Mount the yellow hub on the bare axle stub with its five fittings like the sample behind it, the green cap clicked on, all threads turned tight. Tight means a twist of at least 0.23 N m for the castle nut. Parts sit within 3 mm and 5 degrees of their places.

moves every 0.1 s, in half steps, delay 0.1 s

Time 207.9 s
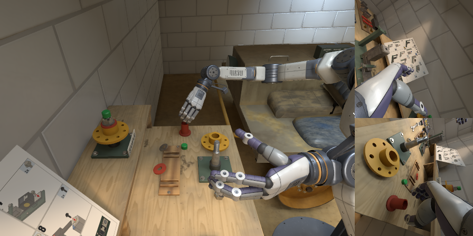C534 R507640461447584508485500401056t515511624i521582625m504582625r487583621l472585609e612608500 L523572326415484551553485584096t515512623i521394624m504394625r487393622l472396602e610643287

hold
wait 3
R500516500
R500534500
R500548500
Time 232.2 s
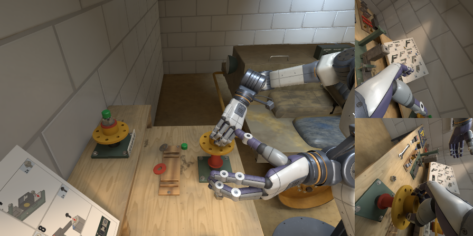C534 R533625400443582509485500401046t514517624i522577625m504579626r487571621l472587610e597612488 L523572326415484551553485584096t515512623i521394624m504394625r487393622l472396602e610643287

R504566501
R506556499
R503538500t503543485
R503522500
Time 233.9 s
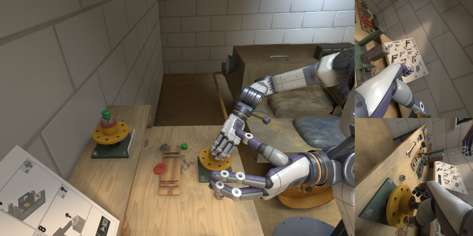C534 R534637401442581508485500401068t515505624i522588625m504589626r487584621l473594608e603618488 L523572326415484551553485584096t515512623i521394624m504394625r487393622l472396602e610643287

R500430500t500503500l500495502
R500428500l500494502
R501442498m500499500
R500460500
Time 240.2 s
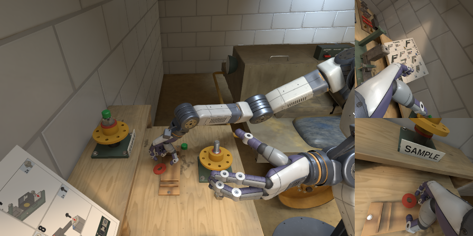C534 R481654401503597474414516548038t515510614i515583615m506544574r490540566l478540560e576618436 L523572326415484551553485584096t515512623i521394624m504394625r487393622l472396602e610643287

hold
R500500500
hold
hold
hold
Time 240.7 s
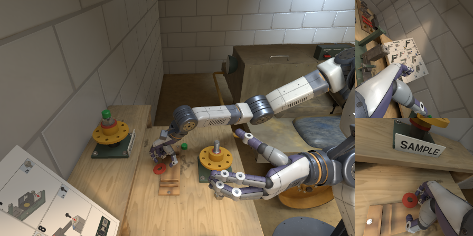C534 R481655401504596472416518552038t515510614i515583615m506544574r490540566l478540560e576618435 L523572326415484551553485584096t515512623i521394624m504394625r487393622l472396602e610643287

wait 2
R484512501500500497500
R473526503498500493500
R479530502
R490526500500500497500
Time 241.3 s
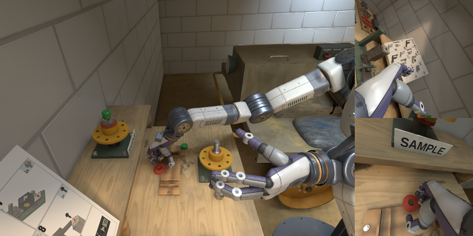C534 R478659402507595471417521552038t515510614i515583615m506544574r490540566l478540560e574614432 L523572326415484551553485584096t515512623i521394624m504394625r487393622l472396602e610643287

R497514500
R500504500
hold
hold
R500506497t500504495i500495492
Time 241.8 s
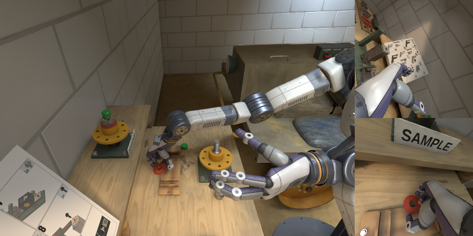C534 R477662402507595471417522552038t515510614i515583615m506544574r490540566l478540560e574613430 L523572326415484551553485584096t515512623i521394624m504394625r487393622l472396602e610643287

R500512497t501506493
R501512496i501496494
R501508496t501504496i501496499
Rt499501501i500497500l501500499
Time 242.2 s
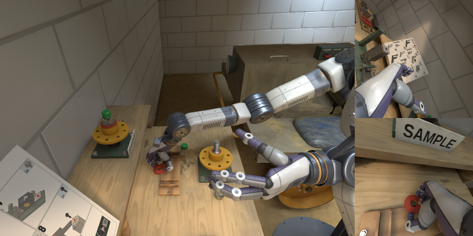C534 R477663401507595471417522552031t516515608i516578608m506544574r490540566l478540560e574613430 L523572326415484551553485584096t515512623i521394624m504394625r487393622l472396602e610643287

R500504500t499502501i500495499m500500498r500500498l501500498
Rm500500497r500500497l500500497
Rt500503500m500500497r500500497
Rm500500497r500501498l500500498
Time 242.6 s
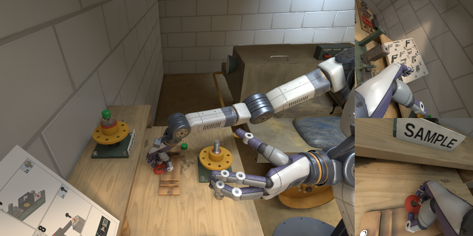C534 R477664401507596471417522552030t515515608i516577607m506544573r490540564l479540558e574613430 L523572326415484551553485584096t515512623i521394624m504394625r487393622l472396602e610643287

Rt501504500r500501498
R500498500m500500498l501500499
R502492501
R503482502
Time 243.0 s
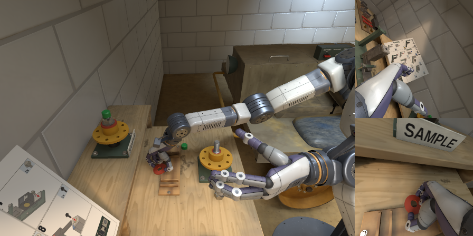C534 R477663401507595471417522552030t516515609i516577607m506544570r490541562l479540556e574613430 L523572326415484551553485584096t515512623i521394624m504394625r487393622l472396602e610643287

R509470502t500505499i500495499m500500499r500500499l500501499
R528456498i501495499r500501498l500501498
R550446499t500506498i501494499m500500498e521534543
R566434501t500507498m500500498r500501498l500500498
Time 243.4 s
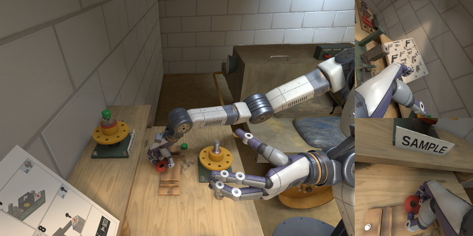C534 R480657401507595471417522552029t516516609i516576607m506544568r490541561l479540555e575615433 L523572326415484551553485584096t515512623i521394624m504394625r487393622l472396602e610643287

R572428500t501508498i501493498m500500498
R573426499t501509498i501492498m500501498r500501498e512506551
R574426497e502486566
R577426500t500510497i501491497m500501498r499501498l500501498e501486553
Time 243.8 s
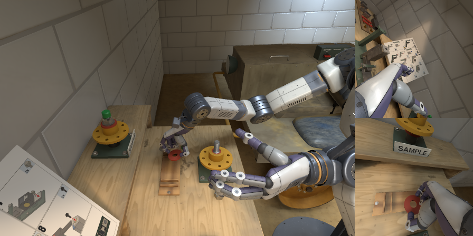C534 R495642401506596471417521552029t516516609i516577608m506544566r490542559l478540553e579621443 L523572326415484551553485584096t515512623i521394624m504394625r487393622l472396602e610643287

R579428501500496500500e505496534
R586438498498490509500e518512533
R593450499498482516500e532524544
R596466501498474523500
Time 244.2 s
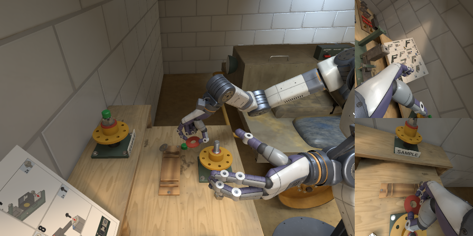C534 R513627401504596471415518549030t516516608i516577608m506545564r490543557l478541551e581621453 L523572326415484551553485583096t515512623i521394624m504394625r487393622l472396602e610643287

R590480502495470526500t500510498i501490497m500500499r500500499
R564502500496474522500
R536518499498480516500
R514518498498490509500
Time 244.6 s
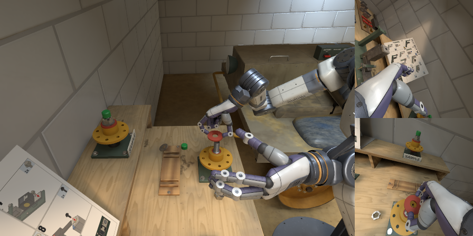C534 R530623401492595469405502532030t516516608i516576608m506545563r490543556l478541551e592628464 L523572326415484551553486584096t515512623i521394624m504394625r487393622l472396602e610643287

hold
hold
hold
hold
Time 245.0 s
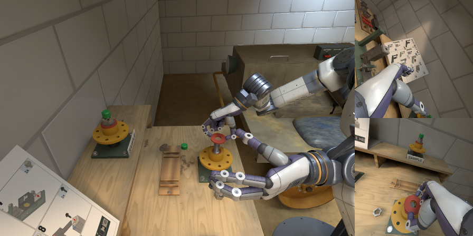C534 R532625400490594468404499528030t516516608i516576608m506545563r490543556l478541551e596630467 L523572326415484551553485584096t515512623i521394624m504394625r487393622l472396602e610643287

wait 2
R496506502495500496500
R493510502490500493500
R496516502492500494500
R498518499
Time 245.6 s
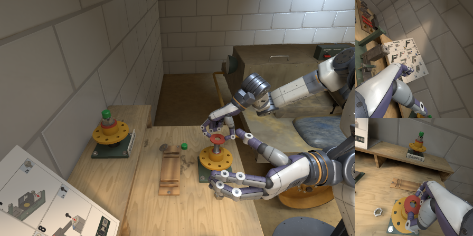C534 R531626401492593465404503528030t516516608i516576608m506545563r490543556l478541551e597631467 L523572326415484551553485584096t515512623i521394624m504394625r487393622l472396602e610643287

R500520500
R500524500
R500536500
R500546500
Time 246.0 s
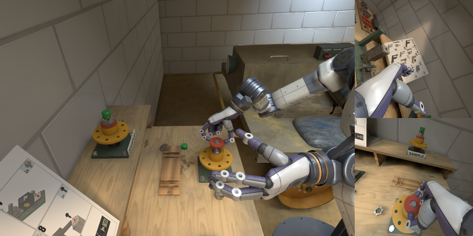C534 R531631400493593463404504527030t516516608i516576608m506545563r490543556l478541551e599633467 L523572326415484551553485584096t515512623i521394624m504394625r487393622l472396602e610643287

R500542500
R500528500
R500514500
R500504500
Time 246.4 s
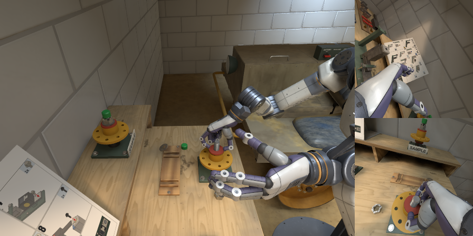C534 R531639400493593463404504527030t516516608i516576608m506545563r490543556l478541551e604636468 L523572326415484551553485584096t515512623i521394624m504394625r487393622l472396602e610643287

hold
hold
R500500500t500505499i501495499
R500496500t500501500i500499500
R500482500t500498502i500502500
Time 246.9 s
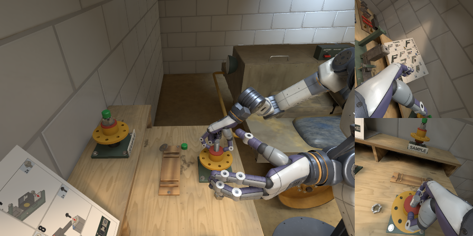C534 R531639401493593463404504528030t516516608i516576608m506545563r490543556l478541551e604636468 L523572326415484551553485584096t515512623i521394624m504394625r487393622l472396602e610643287

R500464500t499497504i499503502
R500444500i499504504m500500501r500500501e468478499
R500432500t499499501i499503504m500499505r500498504l500499504
R500438500t500500499m500500506r500499503l500499503
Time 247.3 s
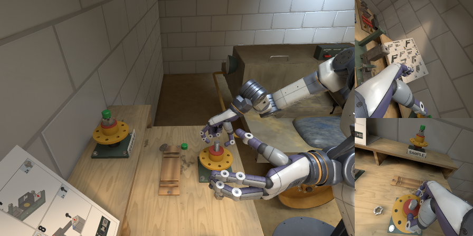C534 R531630401493593463404503528035t515513612i515580611m506545564r490543557l478541551e600633467 L523572326415484551553485584096t515512623i521394624m504394625r487393622l472396602e610643287

R498452499t500500499m500500506r500498506l501498506
R500474500m500500505r500499505l501499504
Rm500499505r500499505l501499504
Rr500500502
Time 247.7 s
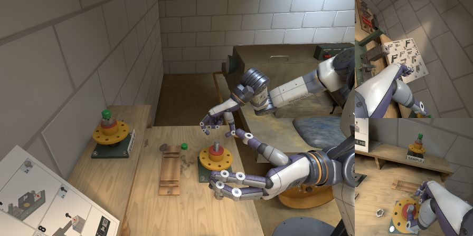C534 R531622401493593463404504528035t515513611i515581612m506544571r490540563l478539558e594629466 L523572326415484551553485584096t515512623i521394624m504394625r487393622l472396602e610643287

Rr500500502l500500502
R497500500t501503496i501497496
R488492506500502500500t500507499i501493499m500500499r501500500l501500500
R477490515501504496500t501503497i501498497m500500501r500500501l501500500
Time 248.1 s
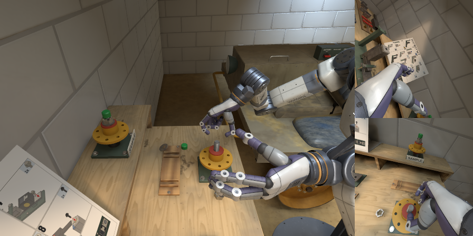C534 R531621401493593463404504528032t516514609i515579610m506544574r490540566l478539560e594629466 L523572326415484551553485584096t515512623i521394624m504394625r487393622l472396602e610643287

R457508528502512491500t500507499i501494498m500500499r500500499l500500499
R436532540504518488500t500498499i500503499m500500501r500500501l500500501
R427544546506520485500t500505498i501495497m500500499r500500499l500500499
R426548547506520485500t500496499i500503499m500500501r500500501l500500501
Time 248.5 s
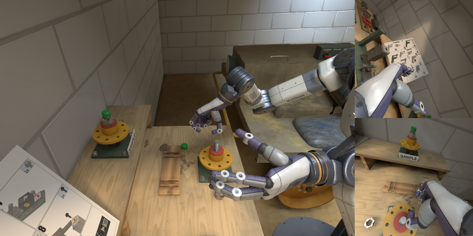C534 R520625408497594466408510537026t516519608i516576608m506544574r490540566l479539560e591626465 L523572326415484551553485584096t515512623i521394624m504394625r487393622l472396602e610643287

R426548547506520485500
R425546549506522485500t500496500i499504501
R425546549506522485500
R426548547505522486500
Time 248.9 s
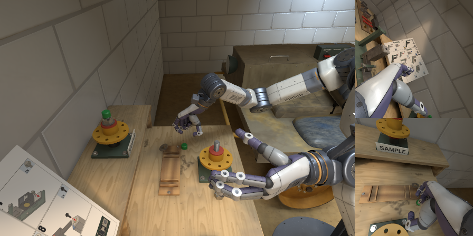C534 R504635419504595470417520551029t516516607i516577607m506544574r490540566l478539560e586623462 L523572326415484551553485584096t515512623i521394624m504394625r487393622l472396602e610643287

R425548549505522486500
R427548546508522486500
R433554540508520486500
R449558529505518489500
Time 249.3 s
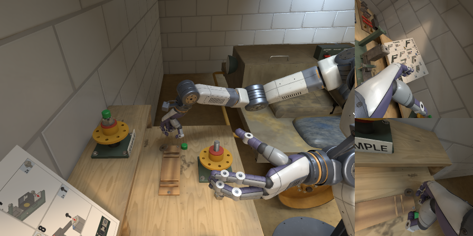C534 R488646429511596473429527565029t516516607i516578608m506544575r490540566l478539560e578615455 L523572326415484551553485584096t515512623i521394624m504394625r487393622l472396602e610643287

R471550519504514491500
R490538507504510495500
R497522500
hold
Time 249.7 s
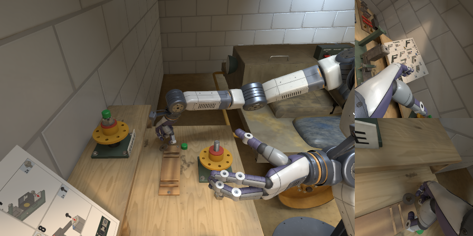C534 R483656432514595474437529572029t516516607i516578608m506544575r490540566l478539560e573609447 L523572326415484551553485584096t515512623i521394624m504394625r487393622l472396602e610643287

R500500500
R500500500501500498500
hold
R500500500500500500500
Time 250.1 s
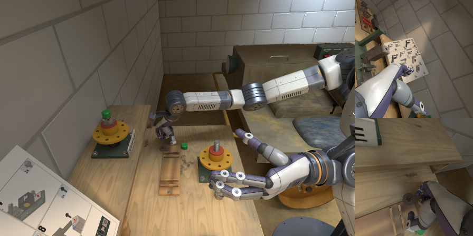C534 R483656433515596474437529572029t516516607i516578608m506544575r490540566l478539560e573609446 L523572326415484551553485584096t515512623i521394624m504394625r487393622l472396602e610643287

R500500500
hold
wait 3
R487512501
R477526501
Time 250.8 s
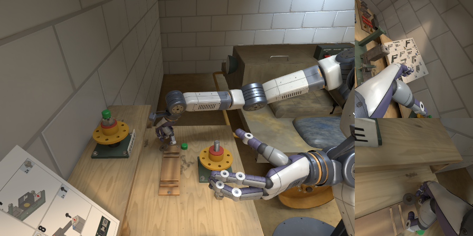C534 R483656432514596474437529572029t516516607i516578608m506544575r490540566l478539560e573609446 L523572326415484551553485584096t515512623i521394624m504394625r487393622l472396602e610643287

R481528499
R493524500
R499514502
hold
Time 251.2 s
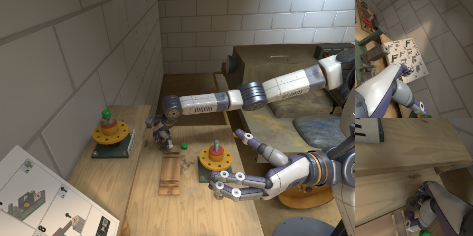C534 R479662432515595474437529572029t516516607i516578608m506544575r490540566l478539560e571606442 L523572326415484551553485584096t515512623i521394624m504394625r487393622l472396602e610643287

hold
hold
R500502500t501504500i501495500
R500504500t501505500
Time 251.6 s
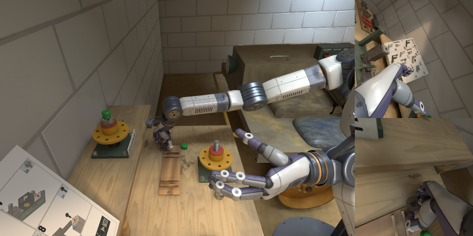C534 R480662432514596474437529572029t516516607i516578608m506544575r490540566l478539560e571606441 L523572326415484551553485584096t515512623i521394624m504394625r487393622l472396602e610643287

R501506498i501495500
Rt500504500i500495500
Rt499500500i499500500
Rt499502499i500496499m500500499r500500499l501500499
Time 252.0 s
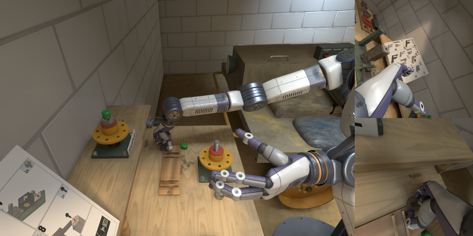C534 R480663432514596474437529572023t517520607i517573608m506544575r490540566l478539560e571606441 L523572326415484551553485584096t515512623i521394624m504394625r487393622l472396602e610643287

Rt500502499m500500497r500500497l501500497
Rt501504499i501495499
Ri501494499m500500497r500500497
Rt501505499m500500497r500501498l500501498
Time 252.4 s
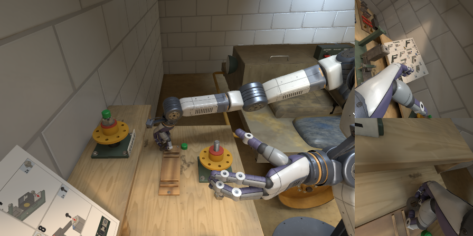C534 R480663432514596474437529572023t516520607i517572608m506544572r490540564l479539558e571606441 L523572326415484551553485584096t515512623i521394624m504394625r487393622l472396602e610643287

R499496502t501506498i501493498m500500497r500501498
R497490500
R500480500t500508498i501492497m500500498r500501497l500501498
R507472500t500507498m500500497
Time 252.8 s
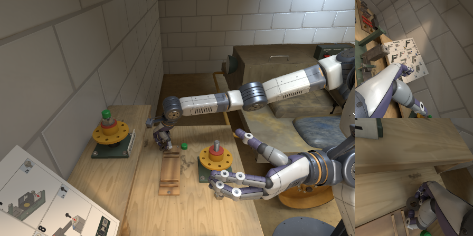C534 R479662433515596474437529572022t517520607i517572608m506544569r490541562l479540556e571606441 L523572326415484551553485584096t515512623i521394624m504394625r487393622l472396602e610643287

R524460501t500506499i501493498m500500497r500500497l500501498e518520540
R546448501t500506498m500500497r499501497l500501498e526532559
R563438499m500501497
R571430498t500508498i501492497r500501498l500501498
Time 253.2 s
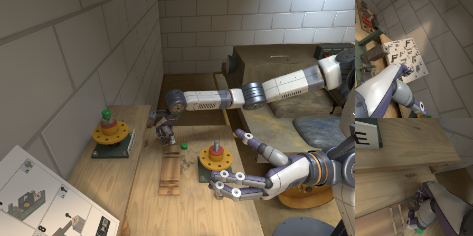C534 R485654432514596474437528572022t517520607i517572608m506544565r490542558l478541553e574610449 L523572326415484551553485584096t515512623i521394624m504394625r487393622l472396602e610643287

R575428493t500509497i501490496l500500498
R574430487499500502500t500510497i502489496r500501499
R574438473497496508500t500512496i502488495
R575446458497490515500t501513496i503487495m500500499
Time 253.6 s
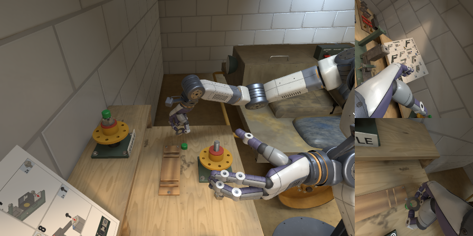C534 R500639431513596474437528572023t517520607i517572608m506545563r490543556l478542551e580616459 L523572326415484551553485583096t515512623i521394624m504394625r487393622l472396602e610643287

R574456443496486522500
R571464433497484528500i502487494
R569470426495482531500e530532507
R567472425495482531500e526528505
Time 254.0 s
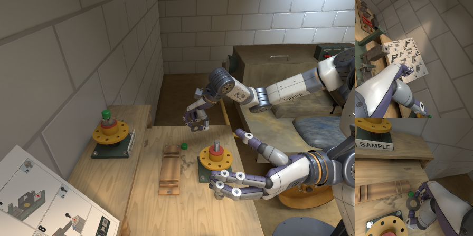C534 R516629419499596473426518565023t517520607i518572608m506545562r490543556l478542551e587623462 L523572326415484551553485584096t515512623i521394624m504394625r487393622l472396602e610643287

R563476427494482528500
R557480435495484526500
R538500456496488519500
R521518475498492513500t501511497i502489496r500500499
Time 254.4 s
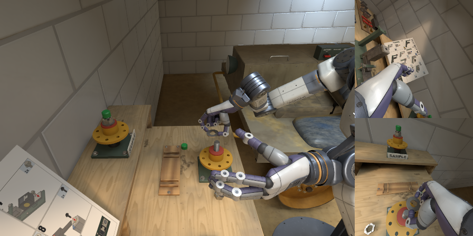C534 R529623404481593469417502555023t517520607i517572608m506545562r490543556l478542551e592629462 L523572326415484551553485584096t515512623i521394624m504394625r487393622l472396602e610643287

R509516492497496508500t500510497i501490496
Rt500506498i501493497
hold
hold
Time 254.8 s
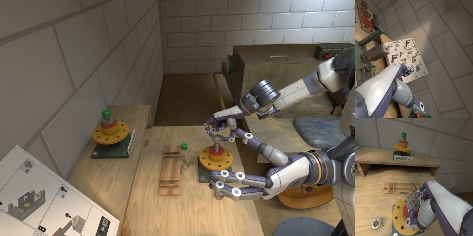C534 R532626401476591466415497552023t517520607i517572608m506545562r490543556l478542551e596632463 L523572326415484551553485584096t515512623i521394624m504394625r487393622l472396602e610643287

hold
hold
hold
R497508500504500498500
R497516500506500495500
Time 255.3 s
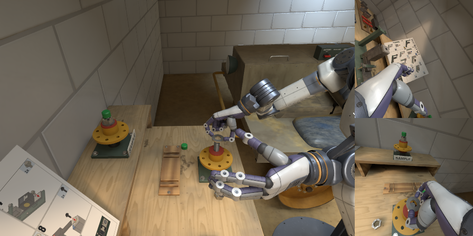C534 R532626401476591466414497552023t517520607i517572608m506545562r490543556l478542551e596632463 L523572326415484551553485584096t515512623i521394624m504394625r487393622l472396602e610643287

R497522500
R498524499
R500534500
R500542500
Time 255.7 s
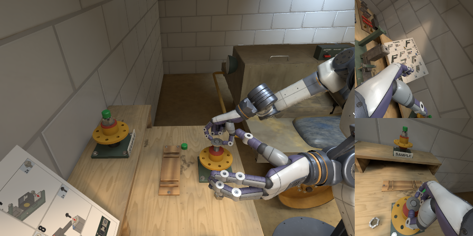C534 R531631401479593469414498552023t517520607i517572608m506545562r490543556l478542551e597633463 L523572326415484551553485584096t515512623i521394624m504394625r487393622l472396602e610643287

R502540501
R500530500e513506509
R500518500
hold
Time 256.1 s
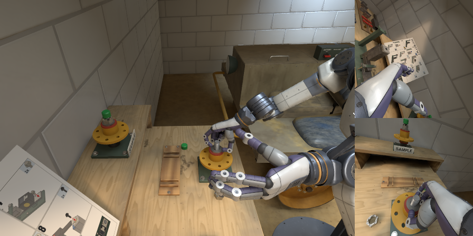C534 R531639401479593469414498552023t517520607i517572608m506545562r490543556l478542551e601636465 L523572326415484551553485584096t515512623i521394624m504394625r487393622l472396602e610643287

hold
R500500500t500503499i501496499
R500496500t499500500i500499500
R500484500t500498500i500502500
R500466500t499495500i499505500
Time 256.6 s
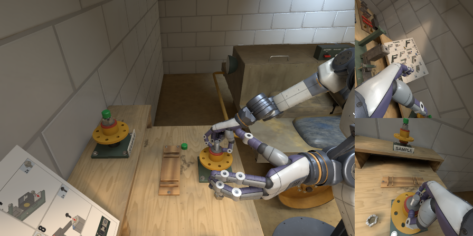C534 R531638401479593469414498552023t517520607i517572608m506545562r490543556l478542551e601636465 L523572326415484551553485584096t515512623i521394624m504394625r487393622l472396602e610643287

R500446500i499506500m500499503r500499502l500499501
R500434500m500499507r500496503l501497503
R498440499m500498507r500499505l501498505
R500456500m500499507r500499504
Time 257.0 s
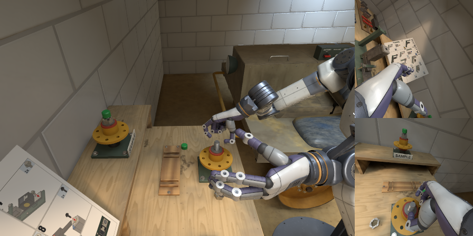C534 R531626401478592469414497552030t516516607i516578608m506543567r490541558l478540553e596632463 L523572326415484551553485584096t515512623i521394624m504394625r487393622l472396602e610643287

R500476500m500500505r500501505
Rm500501504r500499505l500501503
R500500500
Rr500500502l500500502
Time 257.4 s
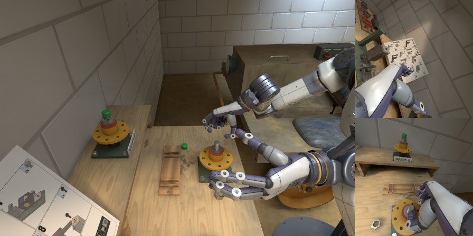C534 R531622401478592469414498552030t516515607i516578608m506543573r490540564l478540557e592630461 L523572326415484551553485584096t515512623i521394624m504394625r487393622l472396602e610643287

Rr500500501
Rt500499504i499503505
Rt503492512i498512514l501500501
Rt500483516i499521516
Rt498476511i501523509
Rt499482505i502513502l500499501
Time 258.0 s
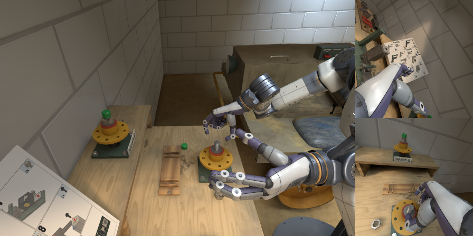C534 R531622401478592469414498552052t517503622i514596624m506544574r490540566l479540559e592630461 L523572326415484551553485584096t515512623i521394624m504394625r487393622l472396602e610643287

Rt500489500i501505499
Rt500496499
hold
hold
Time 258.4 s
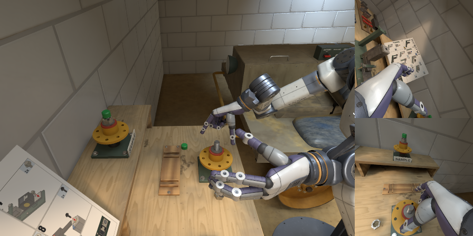C534 R531622401478592469414498552071t516489623i515605624m506544574r490540566l479539560e592630461 L523572326415484551553485584096t515512623i521394624m504394625r487393622l472396602e610643287

Rt499499500
hold
hold
hold
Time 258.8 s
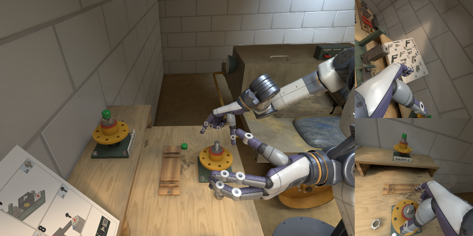C534 R531622401478592469414498552072t515487623i515605624m506544574r490540566l479539560e592630461 L523572326415484551553485584096t515512623i521394624m504394625r487393622l472396602e610643287

hold
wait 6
R499504492506490502500t500503501i500495501
R500508480514478505500t500512502i500482502e498490513
R500514473518466509500t500511501e499486519
